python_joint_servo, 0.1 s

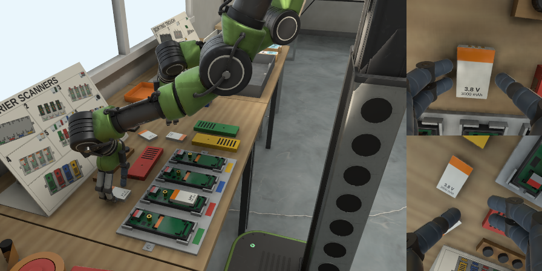R joints -39 8 78 -40 -90 -83, 452 -7 106, 0 0 -100, -56 83 0, 30, tips 0 -24 145, 12 23 146, -12 23 146. L joints 18 14 56 38 -85 63, 491 285 22, -1 0 -100, 0 -100 0, 48, tips 0 33 146, 12 -32 147, -12 -32 147. Torso joints 816. Base. Camera 39 881 623, 27 -81 -52, -95 -32 0
right.servo_j([-0.689, 0.138, 1.363, -0.696, -1.577, -1.450])
right.gripper.move(0.030)
right.move_thumb(0.000, -0.024, 0.145)
right.move_index(0.012, 0.023, 0.146)
right.move_middle(-0.012, 0.023, 0.146)
left.servo_j([0.316, 0.238, 0.971, 0.660, -1.491, 1.102])
left.gripper.move(0.048)
left.move_thumb(0.000, 0.033, 0.146)
left.move_index(0.012, -0.032, 0.147)
left.move_middle(-0.012, -0.032, 0.147)
torso.move(0.816)
base.move(0.000, 0.000, 0.000)

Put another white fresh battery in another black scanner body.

right.servo_j([-0.689, 0.137, 1.364, -0.696, -1.577, -1.450])
right.move_thumb(0.000, -0.024, 0.146)
right.move_middle(-0.012, 0.024, 0.147)
left.servo_j([0.316, 0.248, 0.938, 0.662, -1.472, 1.086])
